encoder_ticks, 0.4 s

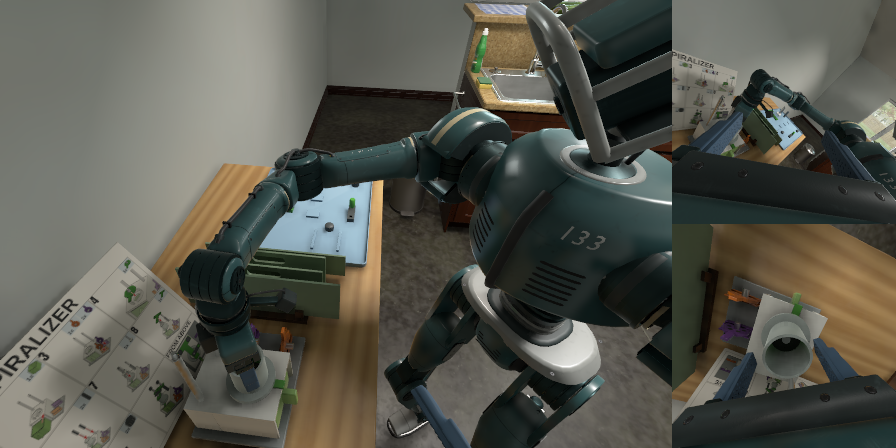R joints 82 24 -76 76 82 -98 51, 541 -117 174, -1 2 -100, 1 100 2, 80. L joints 56 32 -14 88 -58 86 -19, 483 134 423, -7 -99 -10, -91 2 42, 110. Torso joints 460. Base. Camera 537 191 715, -35 -66 -66, -89 46 1
2986,2320,1179,2913,2980,931,2631,80,2680,2410,1886,3052,1384,3023,1833,110,460,0,0,2048

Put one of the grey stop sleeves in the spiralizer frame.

2991,2320,1182,2915,2983,925,2638,82,2680,2410,1886,3052,1384,3023,1833,110,460,0,0,2048
